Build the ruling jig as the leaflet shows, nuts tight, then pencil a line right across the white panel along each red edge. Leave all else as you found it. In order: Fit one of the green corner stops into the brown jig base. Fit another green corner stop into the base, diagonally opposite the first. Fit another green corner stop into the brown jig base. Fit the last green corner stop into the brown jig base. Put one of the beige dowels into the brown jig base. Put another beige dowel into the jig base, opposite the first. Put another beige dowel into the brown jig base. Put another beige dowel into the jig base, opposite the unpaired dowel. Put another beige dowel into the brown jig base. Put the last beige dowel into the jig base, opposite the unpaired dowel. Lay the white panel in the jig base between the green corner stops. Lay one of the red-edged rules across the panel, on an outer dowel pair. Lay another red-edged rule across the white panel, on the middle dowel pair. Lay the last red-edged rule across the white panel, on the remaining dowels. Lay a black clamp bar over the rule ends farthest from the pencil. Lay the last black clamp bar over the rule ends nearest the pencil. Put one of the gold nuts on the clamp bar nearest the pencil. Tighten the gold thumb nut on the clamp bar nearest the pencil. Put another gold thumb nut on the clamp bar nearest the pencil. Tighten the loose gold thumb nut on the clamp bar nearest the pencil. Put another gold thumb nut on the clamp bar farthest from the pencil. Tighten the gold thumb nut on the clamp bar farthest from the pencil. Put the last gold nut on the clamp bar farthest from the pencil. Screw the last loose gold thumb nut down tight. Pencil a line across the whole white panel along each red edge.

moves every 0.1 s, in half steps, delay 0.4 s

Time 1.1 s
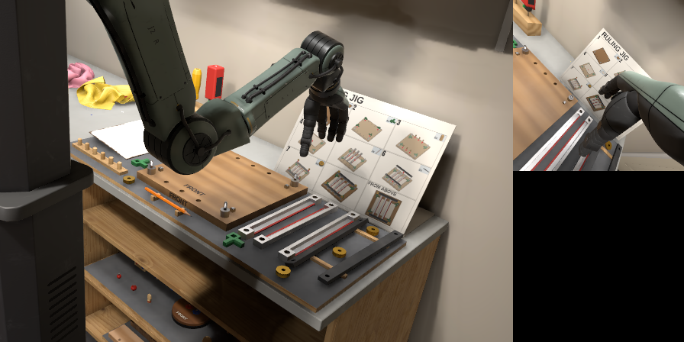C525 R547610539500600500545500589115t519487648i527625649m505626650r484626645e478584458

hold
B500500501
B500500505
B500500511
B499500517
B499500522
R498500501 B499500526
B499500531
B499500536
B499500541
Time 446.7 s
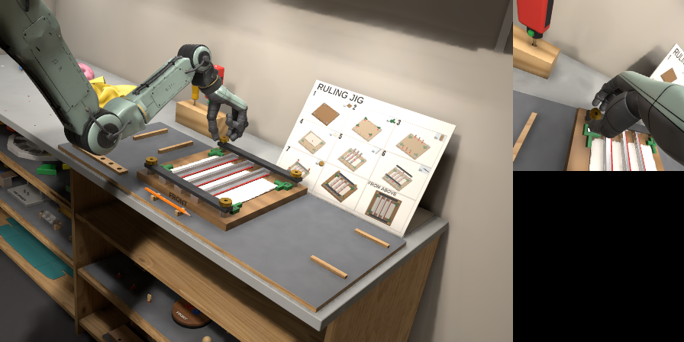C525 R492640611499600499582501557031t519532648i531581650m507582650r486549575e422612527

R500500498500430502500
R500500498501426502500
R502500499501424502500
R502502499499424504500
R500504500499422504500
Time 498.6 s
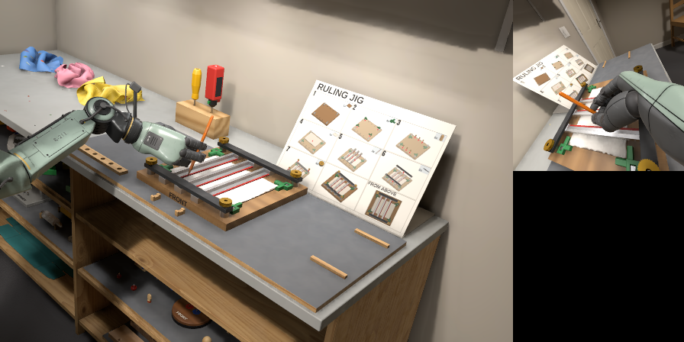C525 R477634566557544569575507434001t518546647i531566650m508568649r487551567e377625473

R517500521
R519502521
R519500523
R521500524
R523500524
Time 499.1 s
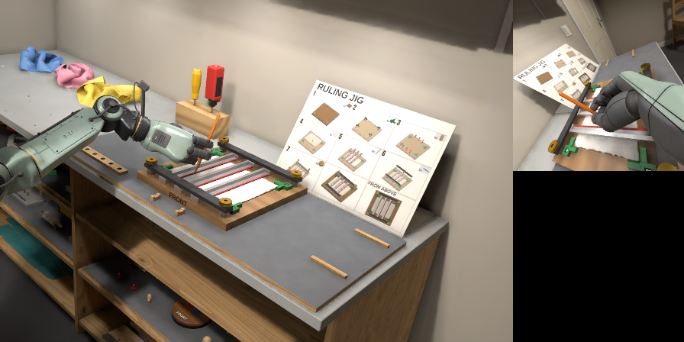C525 R481634570557544569575507434001t518546647i531566650m508568649r487551567e380624478

R522502526
R522500528
R524500527
R524500527
R524502527
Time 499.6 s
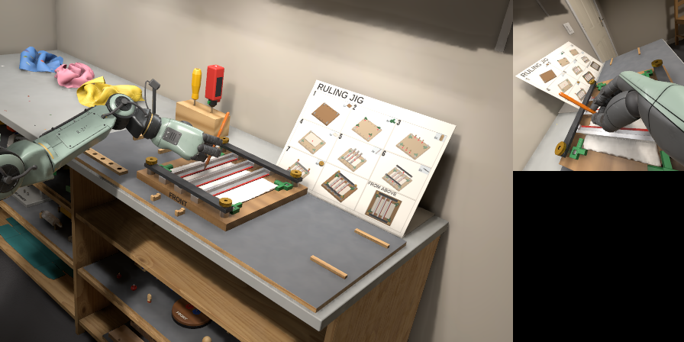C525 R487634577557544569575507434001t518546648i531566650m508568649r487551567e384622484

R524500527
R524500527
R522502526
R522502528
R524500529
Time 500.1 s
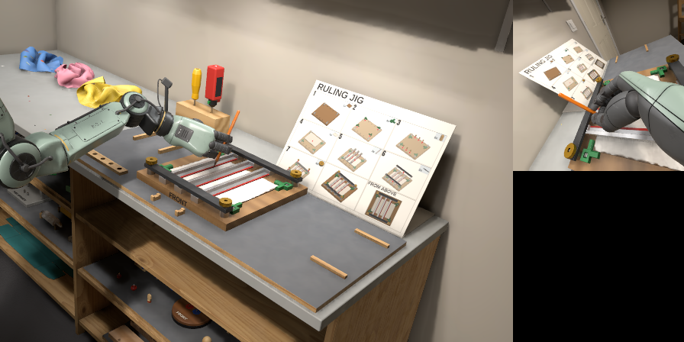C525 R493634585557544569575507434001t518546648i531566650m508567649r487551567e390618492

R524500527
R525500525
R520498519
R515496514
R509488504
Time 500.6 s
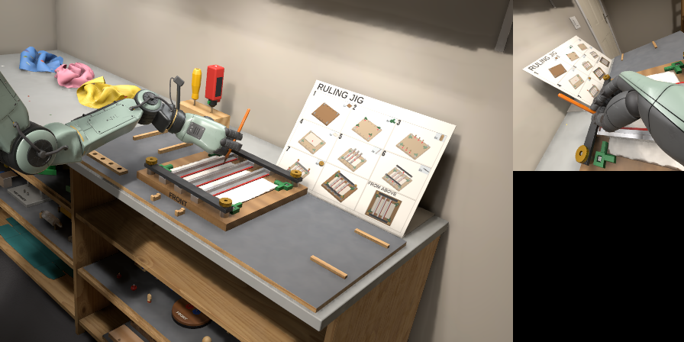C525 R500634592557544569575507434001t518546648i531566650m508567649r487551567e396614500

R504476493
R491466471
R478464447
R466478421
R460494405
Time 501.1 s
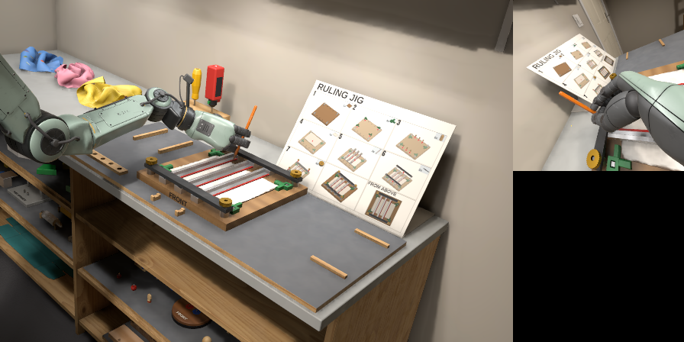C525 R505633597557544569575507434001t518546648i531566650m508568649r487551567e400610505

R455504398
R456504396
R456504396
R457504401
R463504415
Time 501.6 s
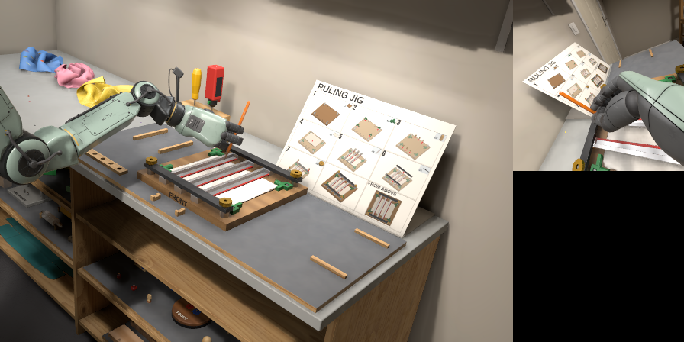C525 R498627580557544569575507434001t518546648i531566650m508568649r487551567e392618491

R473502436
R486502466
R497502489
hold
R500500500
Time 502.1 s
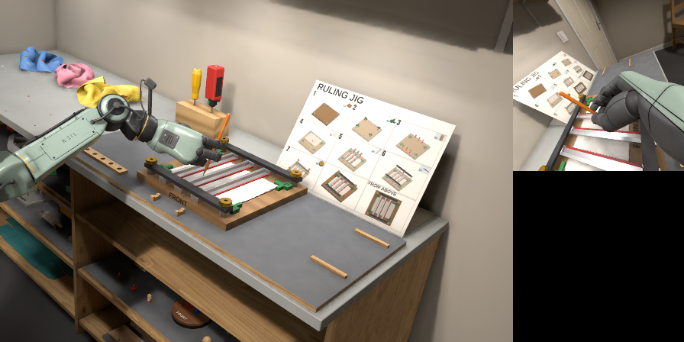C525 R487628556557544569575507434001t518546648i531566650m508568649r487551567e377626469

R500502500
R500514502
R499526504
R497526503
R497518503
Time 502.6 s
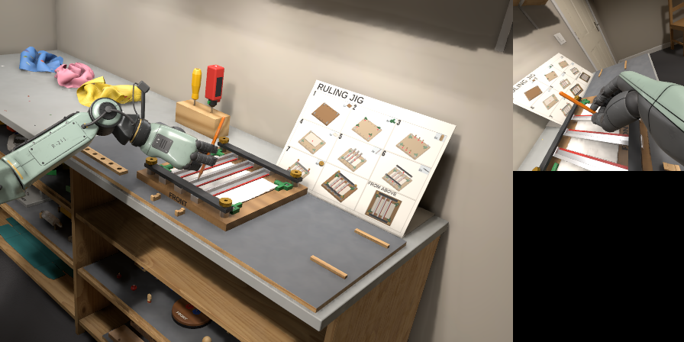C525 R484628549557544569575507434001t518546648i531566650m508568649r487551567e374626465

R499512506
R502506509
R505504512
R507504514
R505502512
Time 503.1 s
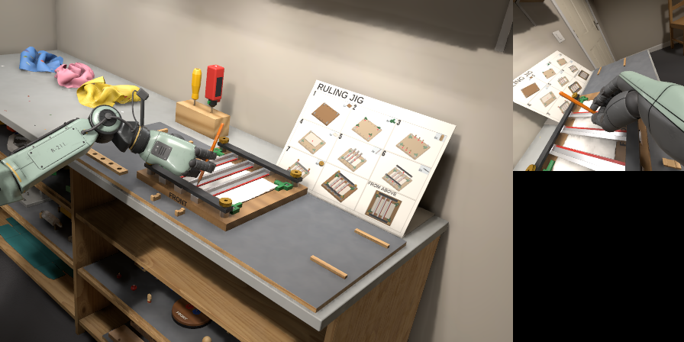C525 R484633550557544569575507434001t518546648i531566650m508568649r487551567e373626464

R504500509
R504500507
R506500508
R506502510t504520493m500488495
R506502510
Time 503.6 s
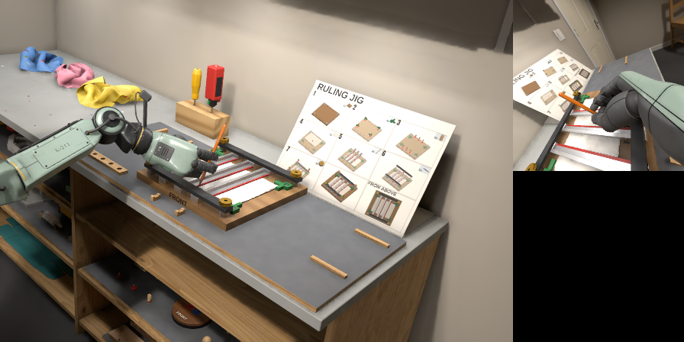C525 R485634553557544569575507434001t518546648i531566650m508568649r487551567e375626467

R508500510
R510500511
R509502513
R511500513
R511500513
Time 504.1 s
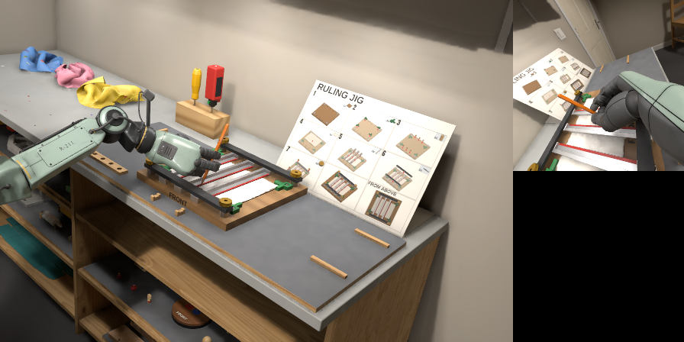C525 R487634555557544569575507434001t519546648i531565650m509567649r487551567e376626469

R513502516
R514500518
R516500518
R516502518
R518500519
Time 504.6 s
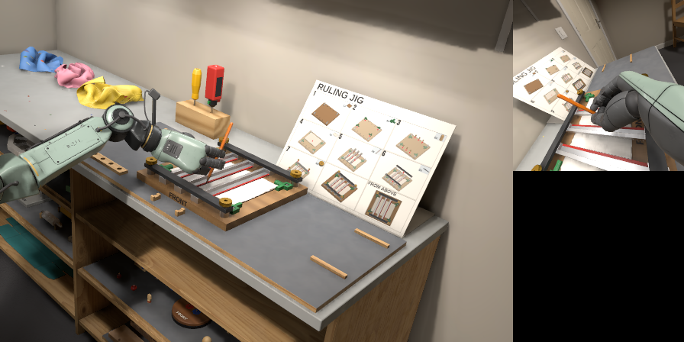C525 R490634558557544569575507434001t519546648i531565650m509567649r487551567e379625472

R519500521
R519500523
R521500524
R522502526
R522502526
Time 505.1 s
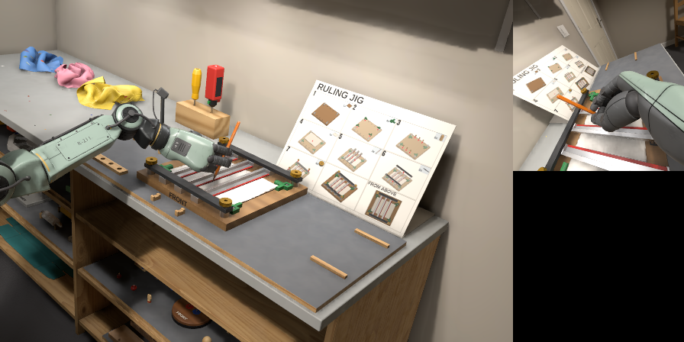C525 R494635563557544569575507434001t519546648i531565650m509567649r487551567e383624477

R522500526
R524500527
R524500527
R522500526
R522500526
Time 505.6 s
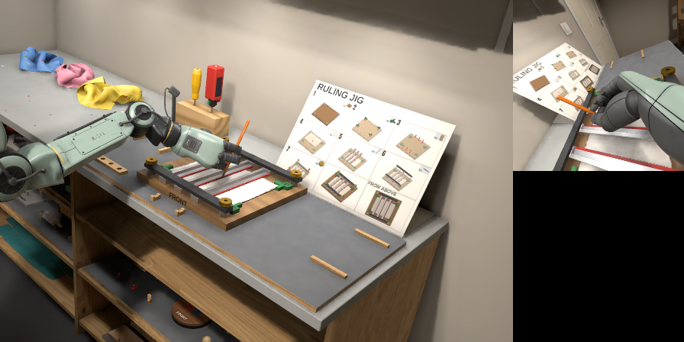C525 R500635570557544569575507434001t519545648i531565649m509567649r487551567e389621484

R524500529
R524500527
R524500527t504522492i498490496m498488494
R524500527
R524500527
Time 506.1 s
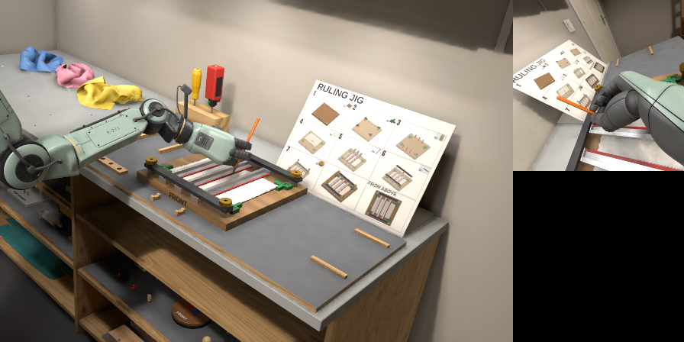C525 R506635577557544569575507434001t519545648i531565649m509567649r487551567e395617491

R523500524
R520500519
R515496514
R509486504
R504476493
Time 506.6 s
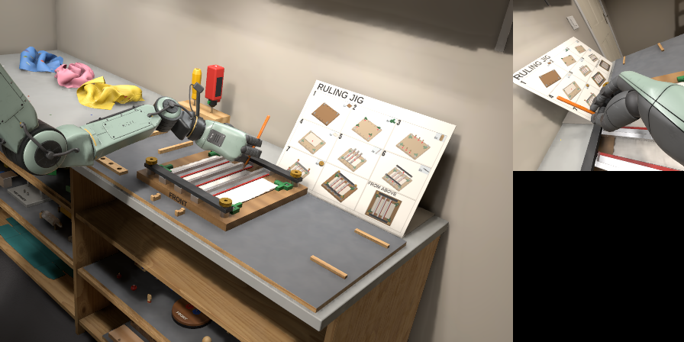C525 R513635585557544569575507434001t519546648i531565649m508567649r487551567e401612498

R491466471
R476464449
R465478423
R460494405
R456502396
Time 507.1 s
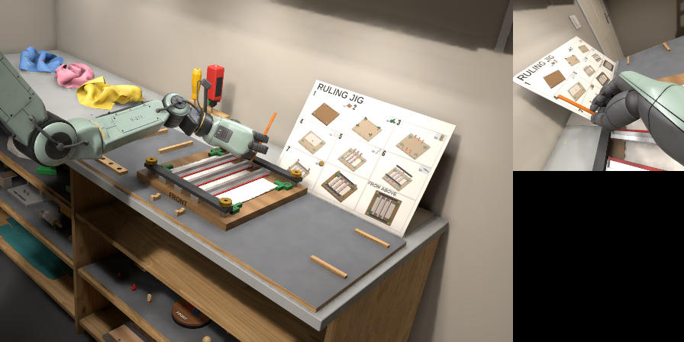C525 R517632587557544569575507434001t519545648i531565649m508567649r487551567e404610501

R456504396
R455504398
R457504401
R463504415
R471504433
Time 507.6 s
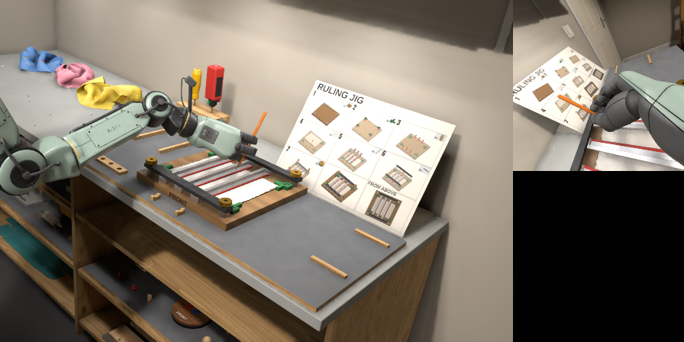C525 R508627566557544569575507434001t519545648i531565649m508566649r487551567e392620484

R484502463
hold
hold
hold
R495490497493492502500
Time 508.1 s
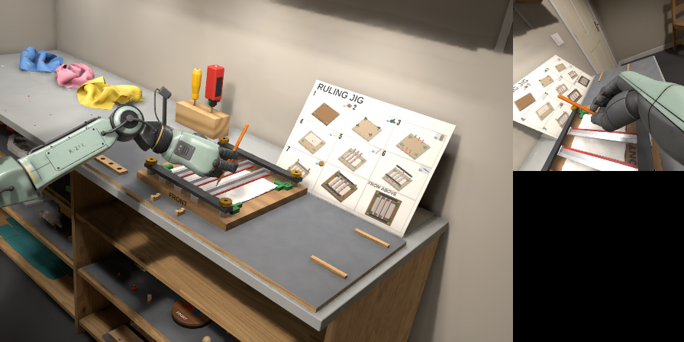C525 R497628542557544570575507434001t519545648i531565649m508566649r487551567e377626466

R488480491488482507500
R484484488482472508500
R481494487478466507500
R478498488476462506500
R478500488474462506500
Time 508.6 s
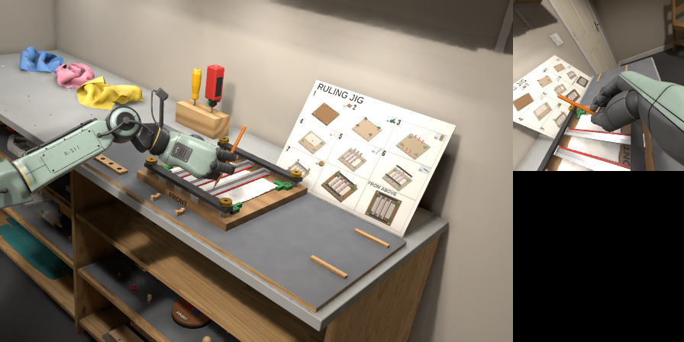C525 R496628541557544570575507434001t519545648i531565649m508566649r487551567e376626465

R478504488472462503500
R476506490473460501500t503522491m499489494
R476510490473460500500
R476512490474462498500
R476512490472462495500
